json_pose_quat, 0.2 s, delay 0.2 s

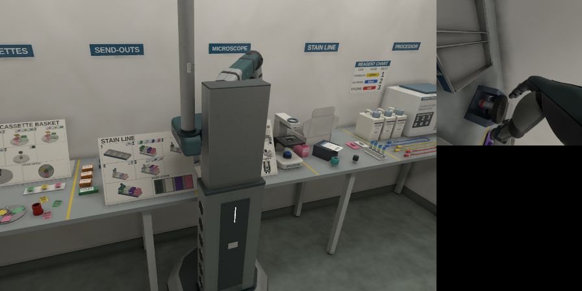R 418 -450 75, -6 -74 -67, 100 -8 0, 80, tips 15 2 124, 15 91 125, 4 102 124. Base. Camera -1020 419 796, 84 -32 -43, -35 -94 3
{"arm": {"position": [0.418, -0.450, 0.075], "rotation": [0.274, 0.672, 0.620, -0.299], "gripper": 0.080, "thumb": [0.015, 0.002, 0.124], "index": [0.015, 0.091, 0.125], "middle": [0.004, 0.102, 0.124]}, "base": [0.000, 0.000, 0.000]}

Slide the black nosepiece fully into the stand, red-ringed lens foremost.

{"arm": {"position": [0.419, -0.450, 0.065], "rotation": [0.274, 0.672, 0.619, -0.300], "gripper": 0.081, "middle": [0.004, 0.106, 0.125]}}
